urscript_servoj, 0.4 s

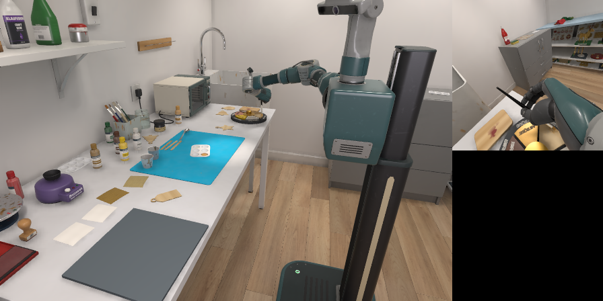R joints 102 71 -123 64 -134 92 -5, 448 -745 113, 28 -71 -64, -93 -37 0, 4, tips 15 37 124, 24 56 125, 6 56 125, -10 43 56, -22 42 51. Torso joints 555. Base. Camera 146 957 554, 26 -87 -41, -96 -29 1
servoj([1.7783, 1.2403, -2.1402, 1.1194, -2.3375, 1.5979, -0.0935])
rq_move(245)
set_thumb([0.015, 0.037, 0.124])
set_index([0.024, 0.056, 0.125])
set_middle([0.006, 0.056, 0.125])
set_ring([-0.010, 0.043, 0.056])
set_little([-0.022, 0.042, 0.051])
set_torso([0.555])
set_base([0.000, 0.000, 0.0000])

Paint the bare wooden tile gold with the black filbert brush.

servoj([1.7306, 1.1849, -2.1319, 0.9648, -2.3043, 1.5133, -0.1498])
rq_move(255)
set_thumb([0.016, 0.053, 0.118])
set_index([0.022, 0.048, 0.122])
set_middle([0.005, 0.048, 0.121])
set_base([0.000, 0.000, 0.0002])
